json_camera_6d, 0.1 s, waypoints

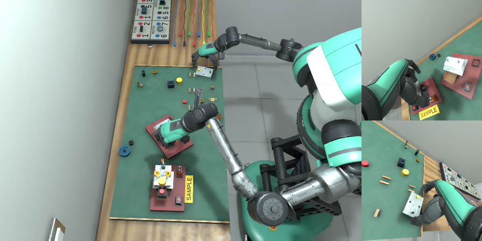R 113 -256 1505, 1 56 83, -94 -27 20, 85, tips 15 -3 124, 23 97 126, 6 97 125, -10 40 66, -22 39 60. L -31 72 1132, 0 57 82, 100 1 -1, 38, tips 15 -10 114, 15 -83 115, 6 -43 74, -10 -41 66, -22 -39 60. Base. Camera 1157, 0 -57 -82
{"right": {"position": [0.113, -0.256, 1.505], "rotation": [-0.337, 0.778, -0.530, -0.941, -0.275, 0.196], "gripper": 0.085, "thumb": [0.015, -0.003, 0.124], "index": [0.023, 0.097, 0.126], "middle": [0.006, 0.097, 0.125], "ring": [-0.010, 0.040, 0.066], "little": [-0.022, 0.039, 0.060]}, "left": {"position": [-0.031, 0.072, 1.132], "rotation": [0.016, -0.824, 0.567, 1.000, 0.013, -0.010], "gripper": 0.038, "thumb": [0.015, -0.010, 0.114], "index": [0.015, -0.083, 0.115], "middle": [0.006, -0.043, 0.074], "ring": [-0.010, -0.041, 0.066], "little": [-0.022, -0.039, 0.060]}, "base": [0.000, 0.000, 0.000]}

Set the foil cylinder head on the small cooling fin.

{"right": {"position": [0.114, -0.251, 1.512], "rotation": [-0.337, 0.780, -0.527, -0.941, -0.276, 0.194], "gripper": 0.085, "thumb": [0.015, -0.003, 0.124], "index": [0.023, 0.098, 0.125], "middle": [0.007, 0.097, 0.125], "ring": [-0.010, 0.040, 0.066], "little": [-0.021, 0.039, 0.060]}, "left": {"position": [-0.030, 0.072, 1.132], "rotation": [0.012, -0.823, 0.569, 1.000, 0.008, -0.008], "gripper": 0.038, "thumb": [0.015, -0.011, 0.114], "index": [0.015, -0.082, 0.115], "middle": [0.006, -0.043, 0.073], "ring": [-0.010, -0.041, 0.066], "little": [-0.021, -0.039, 0.060]}, "base": [0.000, 0.000, 0.000]}
